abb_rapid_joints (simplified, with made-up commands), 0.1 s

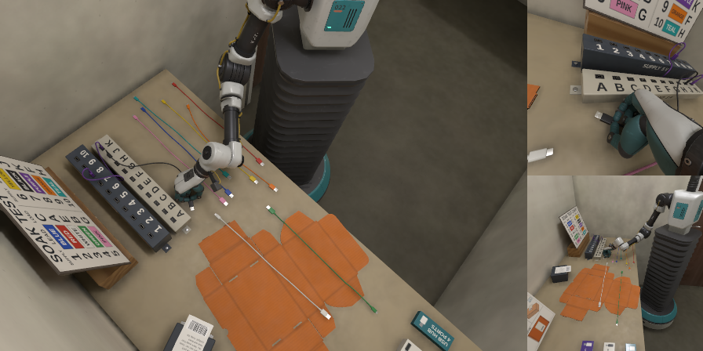R joints -2 19 83 -19 -65 95, 406 -458 815, 25 3 -97, 15 -99 0, 0, tips 18 37 105, 19 53 107, 6 43 74, -10 40 66, -21 39 60. Torso joints 458. Base. Camera 850 -373 2041, -39 13 -91, 9 99 11
MoveAbsJ [-1.8,19.1,82.7,-18.6,-64.8,95.1], v10, fine, tool0;
g_MoveTo 0.0;
Set_thumb [17.9,36.6,105.2];
Set_index [19.2,52.8,106.9];
Set_middle [6.3,43.3,74.0];
Set_ring [-9.5,40.3,66.0];
Set_little [-21.5,39.2,59.5];
Set_torso [458.1];
Set_base [0.0,0.0,0.0];

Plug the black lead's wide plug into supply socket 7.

MoveAbsJ [-2.1,19.1,83.1,-18.4,-65.1,94.9], v30, fine, tool0;
Set_thumb [17.9,39.9,104.7];
Set_index [19.9,50.5,106.5];
Set_middle [6.3,43.3,71.0];
Set_ring [-9.5,40.3,63.5];
Set_little [-20.5,39.1,56.5];
Set_base [0.0,0.1,0.0];
